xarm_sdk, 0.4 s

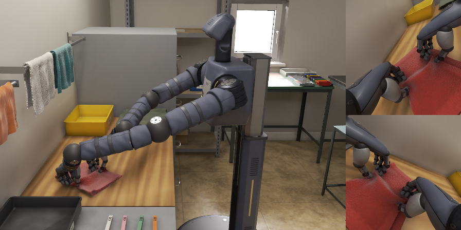R 616 124 21, 11 14 -98, 91 -42 4, 20, tips 16 32 123, 21 66 125, 4 68 124, -13 66 122, -28 66 109. L 695 218 19, -11 -13 -98, -56 83 -5, 21, tips 16 -32 123, 20 -66 124, 4 -70 124, -12 -66 121, -28 -67 109. Base. Camera 479 1458 731, -13 -93 -33, -99 14 1
right.set_servo_cartesian([615.9, 124.3, 20.6, 177.4, -10.1, 65.9])
right.set_gripper_position(174)
right.move_thumb(16.1, 32.3, 122.6)
right.move_index(21.0, 65.7, 124.6)
right.move_middle(4.1, 68.2, 124.3)
right.move_ring(-12.7, 65.6, 122.2)
right.move_little(-27.8, 66.2, 109.3)
left.set_servo_cartesian([695.0, 217.7, 19.2, -177.2, -9.8, -146.4])
left.set_gripper_position(185)
left.move_thumb(16.0, -32.3, 122.6)
left.move_index(20.5, -65.9, 124.3)
left.move_middle(4.1, -70.4, 124.4)
left.move_ring(-12.5, -65.7, 121.3)
left.move_little(-27.9, -66.7, 109.4)
base.move(0.0, 0.0, 0.0)

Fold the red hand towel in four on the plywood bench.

right.set_servo_cartesian([615.7, 125.2, 18.4, 177.7, -10.1, 65.8])
right.set_gripper_position(394)
right.move_thumb(14.7, 15.9, 124.3)
right.move_index(21.1, 76.8, 125.8)
right.move_middle(4.1, 77.3, 125.4)
right.move_ring(-12.6, 76.7, 121.2)
right.move_little(-27.8, 79.8, 109.4)
left.set_servo_cartesian([694.8, 220.0, 15.3, -177.6, -9.8, -146.1])
left.set_gripper_position(397)
left.move_thumb(14.7, -16.4, 124.6)
left.move_index(21.5, -77.6, 126.0)
left.move_middle(4.2, -77.2, 125.9)
left.move_ring(-12.5, -77.5, 121.5)
left.move_little(-27.9, -79.8, 109.5)
